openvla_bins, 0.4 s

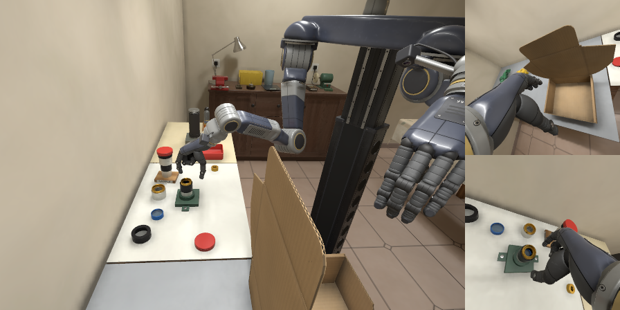R -141 61 818, -7 90 43, -94 -20 27, 42, tips 15 8 124, 15 86 125, 6 44 68, -10 41 60, -22 40 54. L 250 50 353, -5 88 48, 79 -26 55, 96, tips 15 12 123, 21 -106 124, 4 -106 125, -13 -107 122, -28 -104 102. Base. Camera 1342, 5 -88 -47

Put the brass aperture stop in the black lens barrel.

160 109 202 96 175 171 118 128 128 128 128 128 128 128 128 131 128 128 131 128 128 129 128 128 128 128 128 128 255 128 128 128 128 128 128 128 128 128 128 128 128 128 128 128 128 128 128
